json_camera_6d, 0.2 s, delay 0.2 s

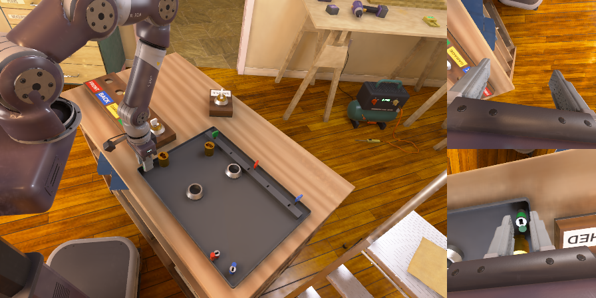R -257 47 881, -8 65 75, -67 -60 45, 28. L -632 -218 728, -7 65 76, -99 4 -13, 94. Base. Camera 1555, 7 -65 -76
{"right": {"position": [-0.257, 0.047, 0.881], "rotation": [-0.741, 0.469, -0.482, -0.668, -0.596, 0.446], "gripper": 0.028}, "left": {"position": [-0.632, -0.218, 0.728], "rotation": [0.112, 0.758, -0.642, -0.991, 0.037, -0.129], "gripper": 0.094}, "base": [0.000, 0.000, 0.000]}

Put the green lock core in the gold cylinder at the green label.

{"right": {"position": [-0.256, 0.048, 0.881], "rotation": [-0.740, 0.469, -0.482, -0.668, -0.596, 0.446], "gripper": 0.006}, "left": {"position": [-0.632, -0.218, 0.728], "rotation": [0.112, 0.759, -0.641, -0.991, 0.037, -0.129], "gripper": 0.094}, "base": [0.000, 0.000, 0.000]}
